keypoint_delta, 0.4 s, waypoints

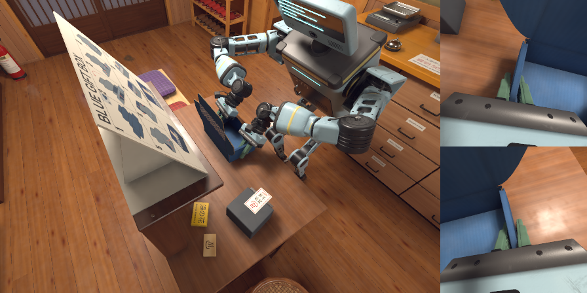R -30 757 728, -58 77 -25, -47 -7 88, 14. L 83 757 546, -49 77 -40, -57 7 82, 14. Base. Camera 784, 0 79 61, 100 1 0

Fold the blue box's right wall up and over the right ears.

R503519496498498492485493524 L498519505490498502512493476 B500500500
